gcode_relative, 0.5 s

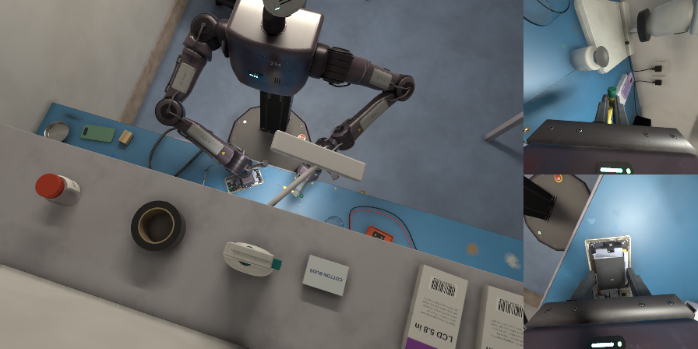R 408 2 23, -3 5 -100, 81 59 0, 58. L 448 225 169, 78 -25 -57, 46 -39 80, 8. Base. Camera 782 179 1459, -27 -8 -96, -29 96 0

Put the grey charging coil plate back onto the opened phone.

T1 G91 G1 X1.4 Y-2.7 Z5.7 A-0.6 B-0.2 C0.0 S56.2
T2 G91 G1 X0.0 Y0.0 Z0.0 A0.0 B0.0 C0.0 S0.0
